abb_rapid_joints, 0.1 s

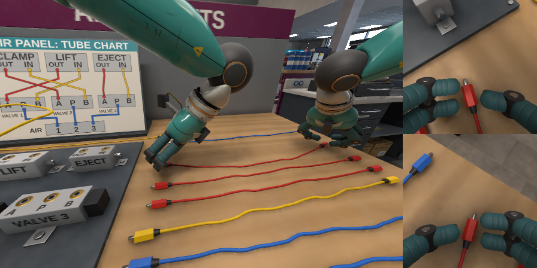R joints 93 62 -104 97 -123 74 18, 553 -368 869, 35 -49 -80, -68 -72 14, 19, tips 0 -19 130, 12 18 130, -12 18 131. L joints 103 21 -103 83 -94 95 57, 460 90 870, 12 57 -81, 91 -39 -14, 20, tips 0 19 130, 12 -18 131, -12 -18 131. Torso joints 476. Base. Head 0 26. Camera 200 0 1061, 90 0 -43, 0 -100 0
T_ROB_R: MoveAbsJ [92.8,62.2,-104.3,96.6,-123.0,73.6,18.0], vmax, fine, tool0;
T_ROB_R: g_MoveTo 19.5;
T_ROB_R: Set_thumb [0.0,-18.7,129.5];
T_ROB_R: Set_index [11.5,17.9,130.3];
T_ROB_R: Set_middle [-11.5,17.8,130.7];
T_ROB_L: MoveAbsJ [103.2,21.3,-103.0,83.0,-94.1,94.7,57.0], vmax, fine, tool0;
T_ROB_L: g_MoveTo 19.6;
T_ROB_L: Set_thumb [0.0,18.9,129.8];
T_ROB_L: Set_index [11.5,-17.7,130.7];
T_ROB_L: Set_middle [-11.5,-17.9,130.6];
Set_torso [476.5];
Set_base [0.0,0.0,0.0];
Set_head [0.1,25.8];

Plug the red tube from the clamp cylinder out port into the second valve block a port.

T_ROB_R: MoveAbsJ [91.9,61.8,-104.4,96.1,-123.9,72.9,18.3], vmax, fine, tool0;
T_ROB_R: g_MoveTo 19.6;
T_ROB_R: Set_thumb [0.0,-18.5,129.1];
T_ROB_R: Set_index [11.5,18.2,130.4];
T_ROB_R: Set_middle [-11.5,18.4,130.2];
T_ROB_L: MoveAbsJ [102.5,20.8,-103.3,82.3,-94.6,94.2,57.0], vmax, fine, tool0;
T_ROB_L: g_MoveTo 19.3;
T_ROB_L: Set_thumb [0.0,18.9,129.9];
T_ROB_L: Set_index [11.5,-17.5,131.1];
T_ROB_L: Set_middle [-11.5,-18.3,131.2];
Set_base [-0.1,0.0,0.0];
